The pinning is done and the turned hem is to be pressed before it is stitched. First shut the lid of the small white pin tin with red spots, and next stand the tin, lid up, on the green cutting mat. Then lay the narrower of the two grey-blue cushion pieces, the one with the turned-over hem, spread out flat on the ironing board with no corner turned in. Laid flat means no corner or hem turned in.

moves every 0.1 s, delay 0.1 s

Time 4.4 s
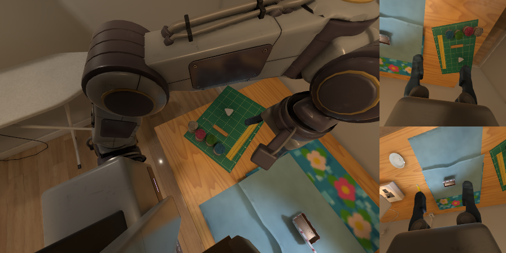C569 R574566179500600500455500589072e518524174 L542571271500600500455500589072e484531279 E564569

hold
B500500497
B501498490
B502496480
B504495469
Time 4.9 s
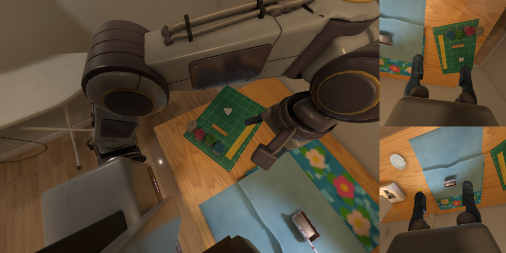C569 R574566179500600500455500589072e519524174 L542571271500600500455500589072e483531279 E564569

B505494458
B505492449
B506490442
B507489435
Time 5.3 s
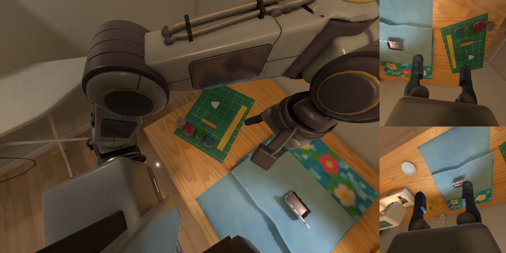C569 R574566179500600500455500589072e519524175 L542571271500600500455500589072e482531280 E564569

B507488429
B508487423
B508487420
B508487418
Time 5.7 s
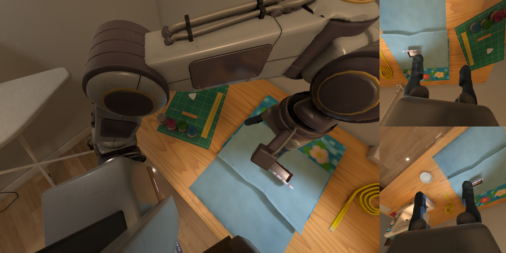C569 R574566179500600500455500589072e519524176 L542571271500600500455500589072e481531280 E564569

B508486418
B508486418
B508487420
B508487424
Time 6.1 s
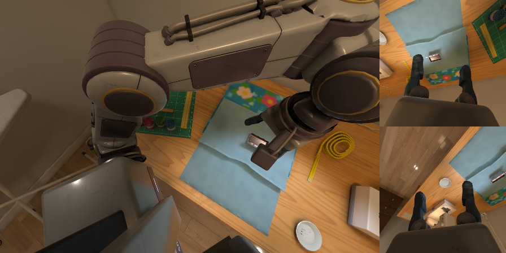C569 R574566179500600500455500589072e519524176 L542571271500600500455500589072e481531280 E564569

B507488429
B507489435
B506491442
B505492450
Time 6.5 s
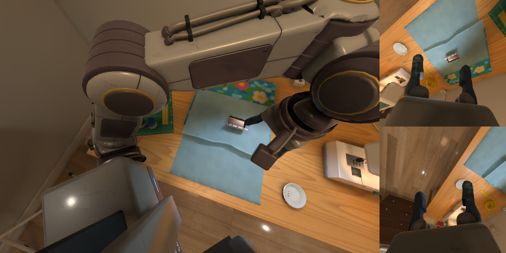C569 R574566179500600500455500589072e519524175 L542571271500600500455500589072e482531280 E564569

B504493459
B503495469
B502497479
B501499490
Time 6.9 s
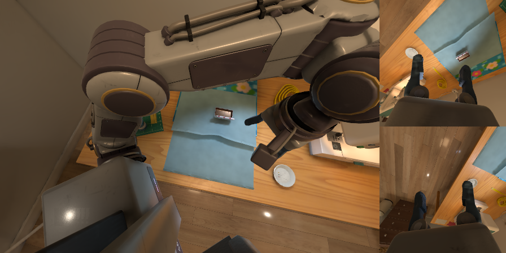C569 R574566179500600500455500589072e518524174 L542571271500600500455500589072e483531280 E564569

hold
hold
B500500500
Le492494493
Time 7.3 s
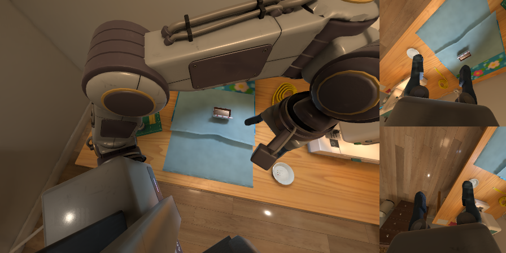C569 R574566179500600500455500589072e518524174 L542571271500600500455500589072e484531279 E564569

Le485491488
Le480488485
Le480489487
Le481490489
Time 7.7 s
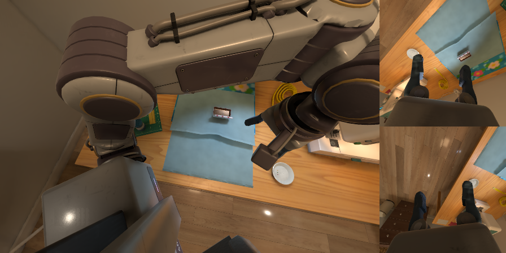C569 R574566179500600500455500589072e518524174 L542571271499600500455500589072e480529277 E564569

Le483492491
hold
Le488496494
hold
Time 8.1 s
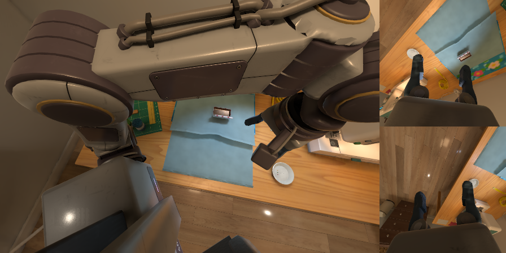C569 R574566179500600500455500589072e518524174 L542571271500600500455500589072e475526274 E564569

hold
hold
Le502500495
Le505502494
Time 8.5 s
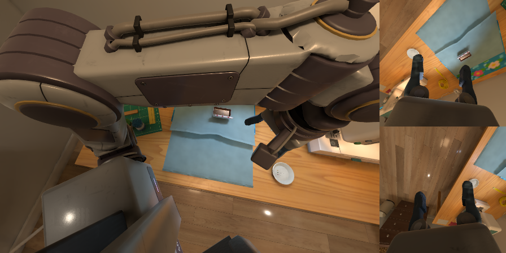C569 R574566179500600500455500589072e518524174 L542571271500600500455500589072e473526273 E564569

Le509503492
Le514506490
Le520508486
L500503503501501500462e498499498
L499512510502505500500e521510493
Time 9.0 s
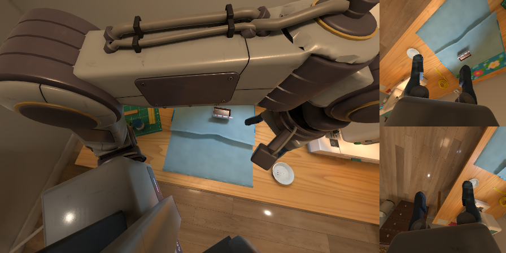C569 R574566179500600500455500589072e518524174 L542571271500600500455500589072e473526273 E564569

Re500500501 L497524519503509501500e522509504
Re500500500 L493537530504512501500e519509519
Re499501497 L487549538505514502500e511509533
L486553541505514502500
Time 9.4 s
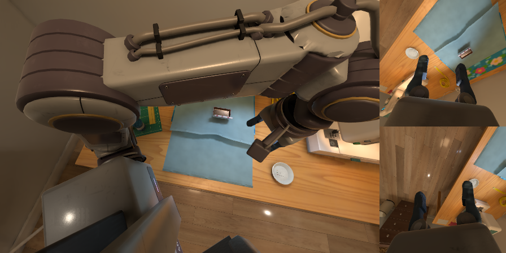C569 R574567179500600500455500589072e519524175 L543576275500600503461498592050e477527272 E564569

L485553544508514500500
L471557555513516502500
L459561564517518505500e502512561
L460560564517519506500
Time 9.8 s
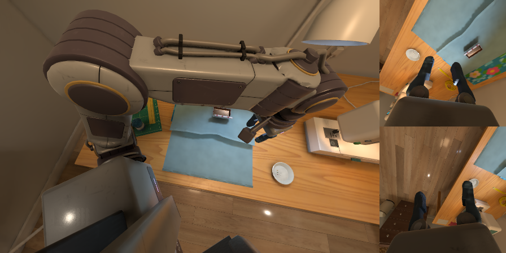C569 R574566179500600500455500589072e518524174 L548590283505600498470503595034e479529281 E564569

L475554554513517505500
L487551545509514503500
L492551542507513502500
L495552540506513501500
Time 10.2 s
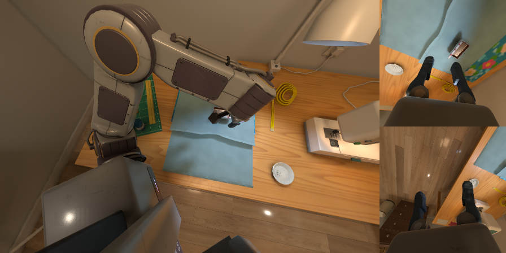C569 R574566179500600500455500589072e518524174 L538609301501599513489488599034e480533296 E564569

L501551536506513501500
L508549529506513501500
L515543520506512500500
L519536512505512500500
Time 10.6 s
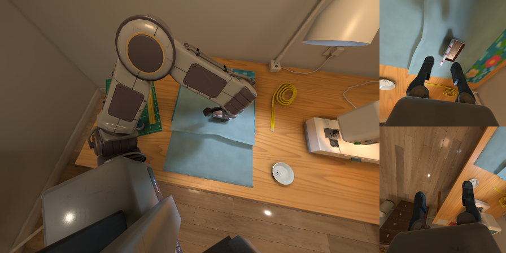C569 R574566179500600500455500589072e518524174 L538625313501598519503481598034e485539301 E564569

L517526507505511500500
L512516503
hold
hold
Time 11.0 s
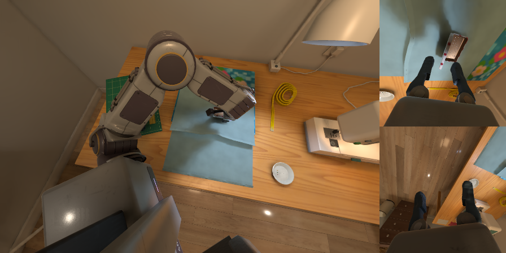C569 R574566179500600500455500589072e518524174 L543634316503597523515476596034e492545300 E564569

L501501500500501499500
L500500500
hold
L500500501
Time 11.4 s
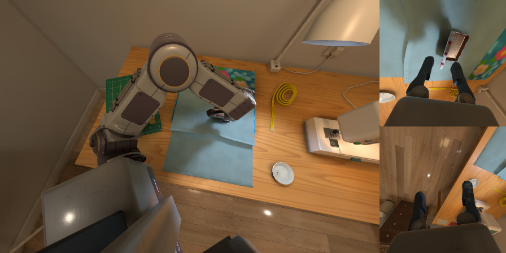C569 R574566179500600500455500589072e518524174 L543635316504597524516476596034e493546300 E564569

L500510504
L499522507
L499529509
L498529509
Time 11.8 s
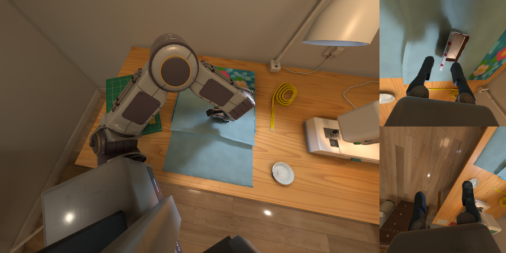C569 R574566179500600500455500589072e518524174 L543638317504597524516476596034e494547301 E564569

L499521506
L499512504
hold
L500502501500500500466
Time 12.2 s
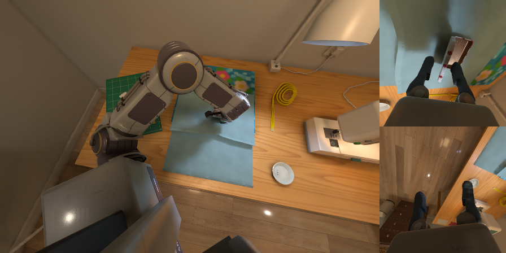C569 R574566179500600500455500589072e518524174 L543645319504597524516476596034e496551303 E564569

hold
L500500500
hold
hold
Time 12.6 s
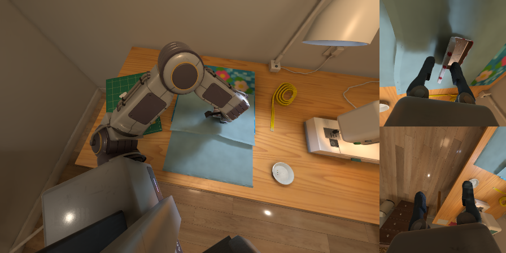C569 R574566179500600500455500589072e518524174 L543646320504597524516476596028e496552303 E564569

hold
hold
hold
hold
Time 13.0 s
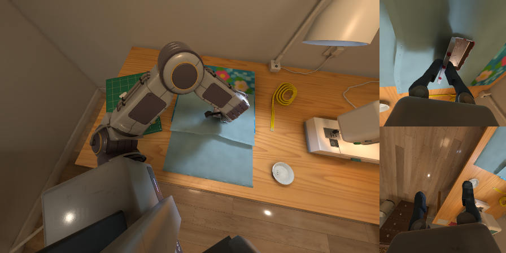C569 R574566179500600500455500589072e518524174 L543646320504597524516476596002e496552303 E564569

hold
hold
hold
hold
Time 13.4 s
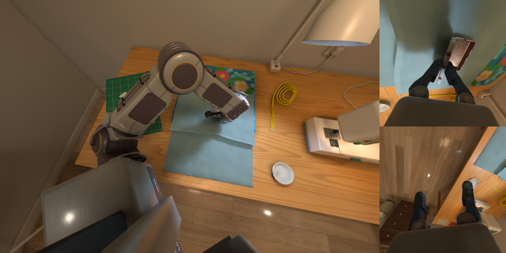C569 R574566179500600500455500589072e518524174 L543646320504597524516476596001e496552303 E564569

L501499501496500501500
L501498503490500502500
L501498506484500503500
L501498508479500503500
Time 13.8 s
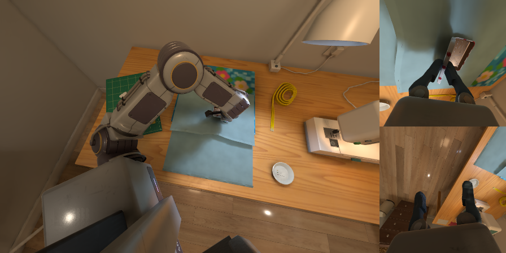C569 R574566179500600500455500589072e518524174 L543645320503598520516480597001e496552304 E564569

L501498508477500504500
L502498509476500504500
L502499509475500504500
L502499509475500504500
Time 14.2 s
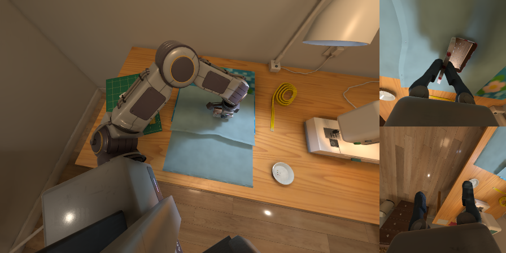C569 R574566179500600500455500589072e518524174 L543645322499600497517503599001e494556311 E564569

L501500509475500504500
L501500509476500504500
L501501508478500503500
L501501507482500503518
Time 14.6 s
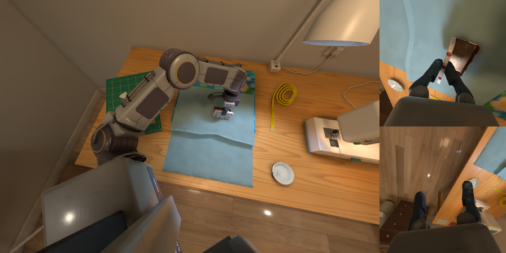C569 R574566179500600500455500589072e518524174 L544645325494595470516531594001e495564315 E564569

L500501505488500502500
L500501502
L500501500497500500500
hold
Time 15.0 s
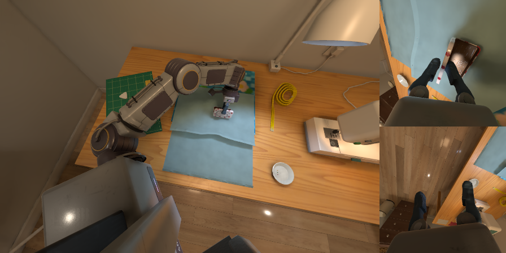C569 R574566179500600500455500589072e518524174 L544645327492589455515546588015e496572317 E564569

hold
L500500501501500500540
L500499504508500499540
L501498507516500497540
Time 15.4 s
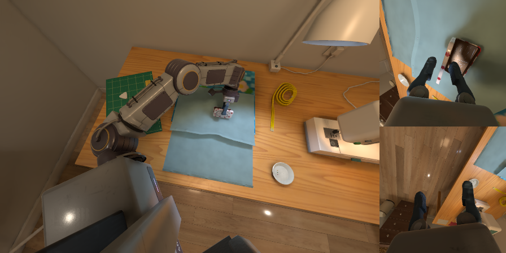C569 R574566179500600500455500589072e518524174 L544645327492588454515547587028e496573317 E564569

L502497510522500496536
L502496512525500496500
L502495513526500496500
L502494513526500496500
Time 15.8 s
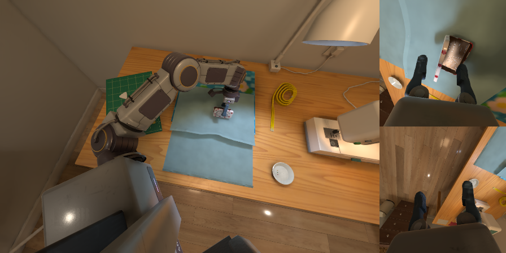C569 R574566179500600500455500589072e518524174 L545644329495596472516529594063e495566315 E564569

L502494514526500496500
L502495514524500496500
L502501515518500497500
L503508516
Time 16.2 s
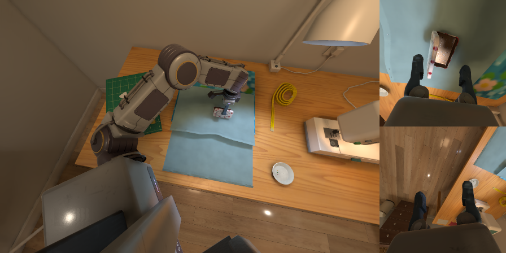C569 R574566179500600500455500589072e518524174 L545643333499600496517504599072e495558311 E564569

L503516517
L503521517
L502522515
L502522512
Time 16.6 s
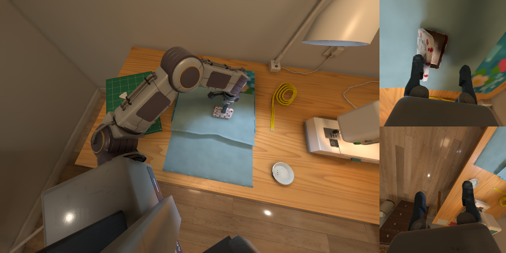C569 R574566179500600500455500589072e518524174 L546646339501600508516492598072e497561311 E564569

L502518508
L501515505
L500509502
hold
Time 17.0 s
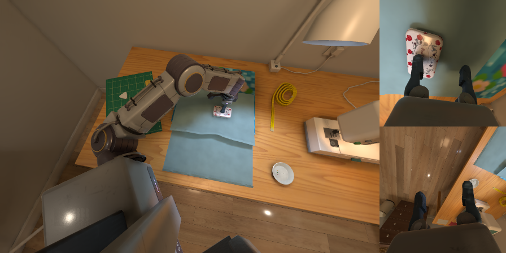C569 R574566179500600500455500589072e518524174 L547653342501600508516492598072e499566312 E564569

hold
hold
hold
L500493500
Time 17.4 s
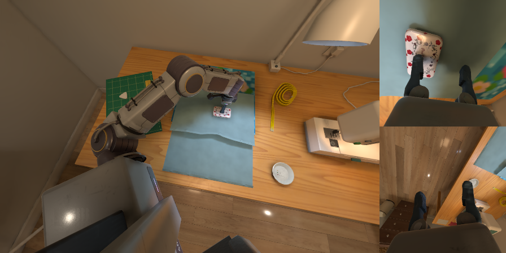C569 R574566179500600500455500589072e518524174 L547654342501600508516492598072e499567312 E564569

L500487499
L498484490498500500500
L497486480495500501500
L495492472493500501500
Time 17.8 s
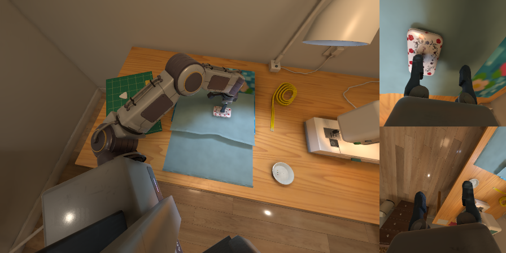C569 R574566179500600500455500589072e518524174 L547651342501600508516492598072e498564312 E564569

L495497470493500501500
L496500477495500501500
hold
hold
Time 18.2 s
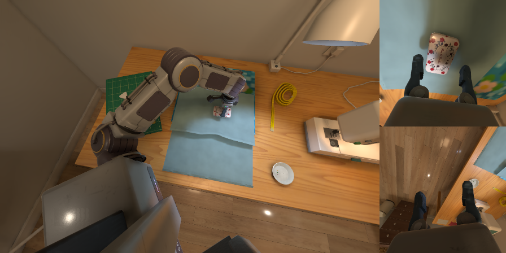C569 R574566179500600500455500589072e518524174 L545649333501600501517498599072e496560311 E564569

hold
hold
L500508501
L500516502
